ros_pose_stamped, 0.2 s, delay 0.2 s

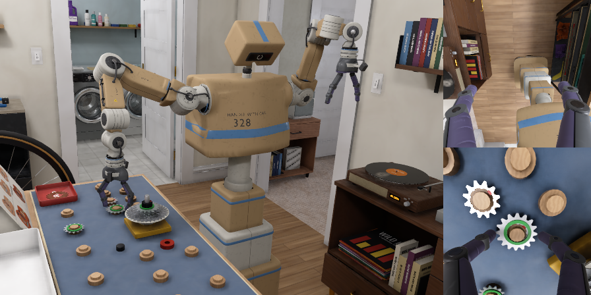R 116 -578 897, 0 0 -100, 72 70 0, 67, tips 0 -42 146, 0 42 147. L 361 193 1273, 0 0 -100, 0 -100 0, 126, tips 0 75 146, 0 -74 147. Base. Camera 1430 -945 1540, -82 49 -30, 50 87 5
right_pose: {position: {x: 0.1163, y: -0.5784, z: 0.8974}, orientation: {x: 0.389, y: 0.921, z: 0.001, w: 0.001}}
right_gripper: {position: 0.0671}
right_thumb: {thumb_x: 0.0000, thumb_y: -0.0421, thumb_z: 0.1458}
right_index: {index_x: 0.0000, index_y: 0.0416, index_z: 0.1467}
left_pose: {position: {x: 0.3607, y: 0.1926, z: 1.2734}, orientation: {x: -1.000, y: 0.000, z: -0.001, w: 0.000}}
left_gripper: {position: 0.1261}
left_thumb: {thumb_x: 0.0000, thumb_y: 0.0745, thumb_z: 0.1460}
left_index: {index_x: 0.0000, index_y: -0.0740, index_z: 0.1466}
base: {forward: 0.0000, left: 0.0000, turn_left: 0.000}

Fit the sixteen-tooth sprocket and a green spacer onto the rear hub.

right_pose: {position: {x: 0.1162, y: -0.5780, z: 0.8950}, orientation: {x: 0.389, y: 0.921, z: 0.000, w: 0.002}}
right_gripper: {position: 0.0486}
right_thumb: {thumb_x: 0.0000, thumb_y: -0.0301, thumb_z: 0.1458}
right_index: {index_x: 0.0000, index_y: 0.0296, index_z: 0.1467}
left_pose: {position: {x: 0.3606, y: 0.1927, z: 1.2734}, orientation: {x: -1.000, y: 0.000, z: -0.001, w: -0.001}}
